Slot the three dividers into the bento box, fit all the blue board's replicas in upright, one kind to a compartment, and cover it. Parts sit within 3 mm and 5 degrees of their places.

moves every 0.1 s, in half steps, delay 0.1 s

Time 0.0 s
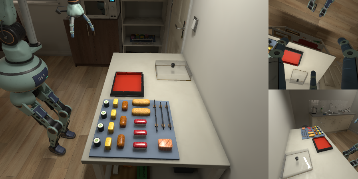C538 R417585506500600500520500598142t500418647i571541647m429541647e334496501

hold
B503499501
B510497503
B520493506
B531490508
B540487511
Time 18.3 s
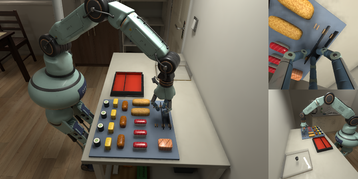C538 R535644395500600500600500497020t500482647i516509647m484509647e468539430

R503512497
hold
R500500500
hold
hold
R500510500
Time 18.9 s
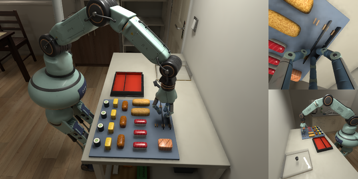C538 R536646393500600499600500497020t500482647i516509647m484509647e469541429

R500520500502500499500
R500526500
R500524500
R500524500
R500520500
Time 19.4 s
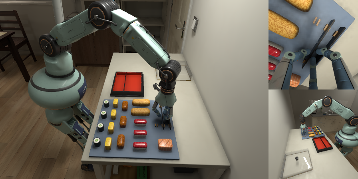C538 R536652393500600500600500497020t500482647i516509647m484509647e470544428

R500510500
hold
hold
Rt500506500i495497500m505497500
hold
Rt500506500i494497500m505497500
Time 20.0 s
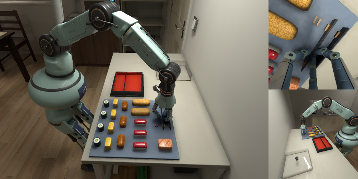C538 R536654393500600500600500497016t500485647i514508647m486508647e471545428

Rt500506499i494497499m506497499
Rt500504499i494497499m506497499
Rt500500499i494496499m501500499
Rt500502499i496497499m501499499
Rt500506498i496497497m505496497
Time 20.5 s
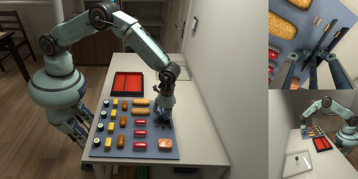C538 R536654393500600500600500497005t500488647i507505648m491506647e471545428

Rt500510496i493495495m509494495
hold
hold
Rt500507496i494494495m506495496
Rm507495495
hold
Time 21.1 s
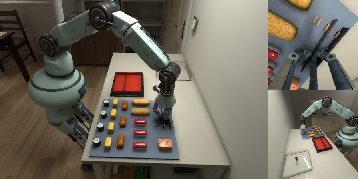C538 R536654393500600500600500497002t500489647i506505647m493505646e471545428

Ri493495495m507495496
R500498500
R500486500
R500474500
R501466502
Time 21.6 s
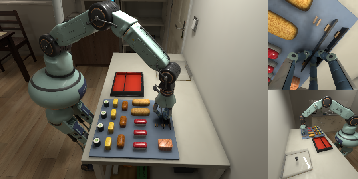C538 R536652393500600500600500497002t500489647i506505646m494505646e471544428

R499462504
R493464512500496500500
R488472524501490502500
R481484538501484502500
R476496550500482500500
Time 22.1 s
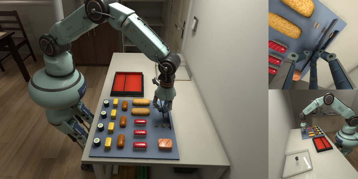C538 R535643396500600500600500500002t500489647i506505646m494505646e468538430

R468498565500474500500
R463498576500464500500
R456500591500452500500
R453500596501446502500
R453498596501442502500
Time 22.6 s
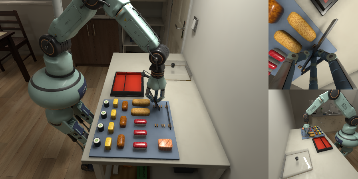C538 R526643415501600500595499530002t500489647i506505646m494505646e462526441

R453500594502442501500
R455500593502442501500
R455500593500442500500
R455500593500440500500
R453500596502440501500
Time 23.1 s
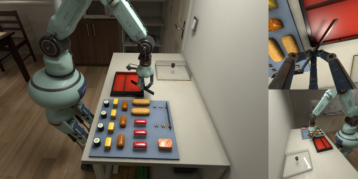C538 R513643441500600500566500575002t500489647i506505646m494505646e455516453

R453500596502444501500
R452500598501446502500
R458498588500456500500
R461498579502464499500
R469500562502474501500
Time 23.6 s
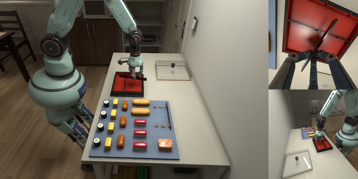C538 R501643467500600499520501598002t500489647i506505646m494505646e448511464

R474504550501482502500
R483508536500488500500
R489510522502494499500
R494508510502498501500
hold
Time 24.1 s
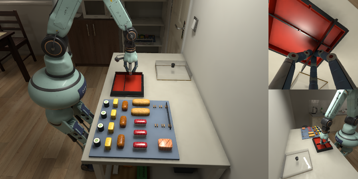C538 R495644479501600500504500600002t500489647i506505646m494505646e446510469

hold
R500500500
hold
hold
R502504501499500496500
R502506501500500492500
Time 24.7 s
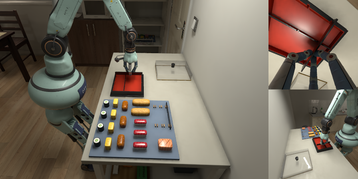C538 R495645479500600500504500600002t500489647i506505646m494505646e447510470

R501506502500500492500
R500506500
R500506500499500498500
R500504500499500498500
R499504498
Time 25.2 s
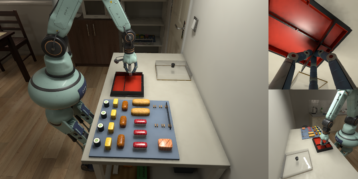C538 R495646480505600500503500600002t500489647i506505646m494505646e447510470

hold
R500502500
R501502502
R501502502500502500500
R501502502
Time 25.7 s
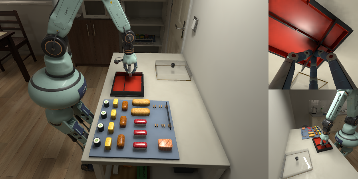C538 R495647480505600500504500600002t500489647i506505646m494505646e447510470

R500504500
R500504500501498502500
R498504501
R498504499501500502500
R499504498501502502500
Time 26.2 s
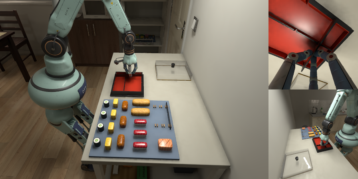C538 R495648480505600500504500600002t500489647i506505646m494505646e448511470

R501502498501502502500
R500502500
R499502502501498502500
R499502502
R501502502499498502500
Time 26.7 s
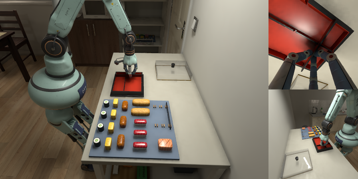C538 R495649480503600501504499600002t500489647i506505646m494505646e449511470

R502504499
R502504499501502502500
R502502499501502502500
R502502499501500502500
hold
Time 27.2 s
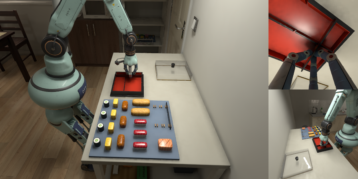C538 R495650480501600500504500600002t500489647i506505646m494505646e450512470

hold
hold
R500504500
R500510500
R500512500
R500510500
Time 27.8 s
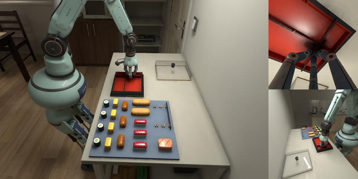C538 R495651480501600500504500600002t500489647i507505646m494505646e451513470

R500508500
R500506500
hold
R500502500
hold
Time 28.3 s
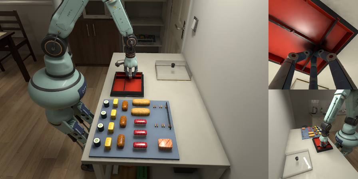C538 R495653480501600500504500600002t500489647i507505646m494505646e453514471

hold
hold
Rt500497500i502501500m497500500
hold
Ri502501500
Rt500497500i502501500m496500501
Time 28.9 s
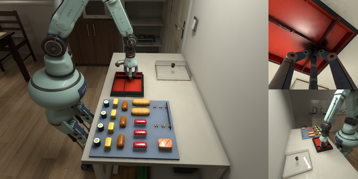C538 R495653480501600500504500600007t500486647i508506646m492506646e453514471

Rt500497500i502501500m496500501
Ri502501500m496500501
Ri502501500m496500501
Rm496501501
hold
Ri502501500m500501500
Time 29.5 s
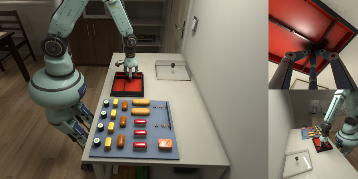C538 R495653480501600500504500600013t500483647i510507646m487506647e453514471

Ri503501501m502500500
hold
R500498500t500499500i505502501m498502499
R500486500i506502501
R499470498t500499500i506502501m497502500
R501458496500502500500i503501500
R505456488500506500500i500499500
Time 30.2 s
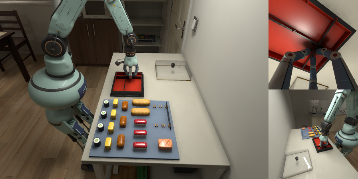C538 R495649480501600500504500600019t500483647i516509647m485508646e450512470

R515466473500510500500i499499500
R525482456501516502500
R536496441501522502500i499500500
R543500430498530501500
R547500421498538501500
